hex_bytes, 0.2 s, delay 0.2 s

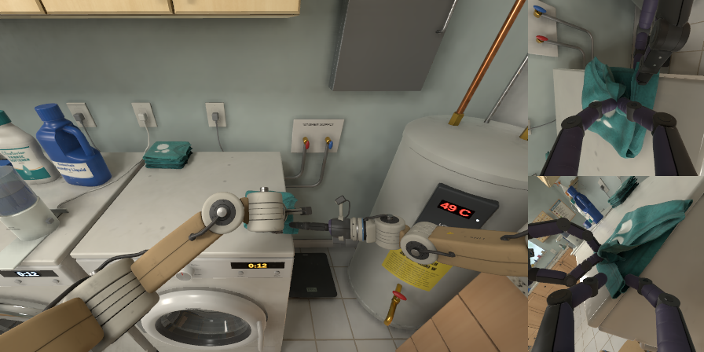R 94 476 415, -92 25 31, 39 70 60, 22, tips 0 -20 146, 0 19 146. L 41 443 428, 17 72 67, 10 67 -74, 0, tips 0 10 144, 0 -6 144. Base. Head -3 36. Camera 493, 0 58 81, 100 0 0

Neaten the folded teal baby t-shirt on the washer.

80D8017F9800800800E9680084B8008007C17F6800800800800800800FFF800800800800800800800800800800800
